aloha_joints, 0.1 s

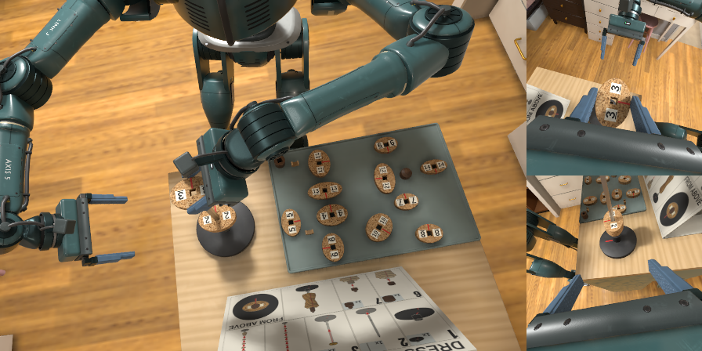R joints 87 37 -86 50 -49 93 -92, 563 -209 185, -21 67 -71, 96 30 0, 110. L joints 110 28 -94 87 -60 55 -19, 523 -27 325, 18 -66 -73, -97 -26 0, 56. Torso joints 370. Base. Camera 694 152 900, -33 -10 -94, -4 100 -9
[1.916, 0.484, -1.644, 1.512, -1.042, 0.956, -0.335, 0.51, 1.517, 0.637, -1.495, 0.869, -0.852, 1.628, -1.614, 1.00, 0.370, 0.000, 0.000, 0.000]

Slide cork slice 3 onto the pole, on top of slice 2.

[1.894, 0.491, -1.655, 1.530, -1.060, 0.930, -0.335, 0.45, 1.517, 0.636, -1.495, 0.867, -0.852, 1.628, -1.614, 1.00, 0.370, 0.000, 0.000, 0.000]
